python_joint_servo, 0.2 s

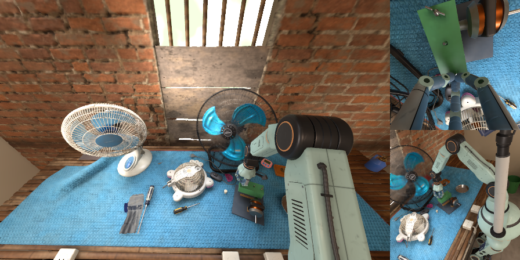R joints 7 41 101 2 32 -126, 493 -67 857, 0 0 -100, -45 89 0, 0, tips 0 -9 145, 6 4 145, -6 5 145. Torso joints 302. Base. Camera 57 211 1569, 80 1 -60, 1 -100 0
arm.servo_j([0.131, 0.710, 1.768, 0.027, 0.565, -2.196])
arm.gripper.move(0.000)
arm.move_thumb(0.000, -0.009, 0.145)
arm.move_index(0.006, 0.004, 0.145)
arm.move_middle(-0.006, 0.005, 0.145)
torso.move(0.302)
base.move(0.000, 0.000, 0.000)

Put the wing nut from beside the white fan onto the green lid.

arm.servo_j([0.131, 0.713, 1.765, 0.030, 0.565, -1.719])
arm.move_thumb(0.000, -0.002, 0.142)
arm.move_index(-0.002, -0.002, 0.140)
arm.move_middle(0.003, -0.002, 0.140)
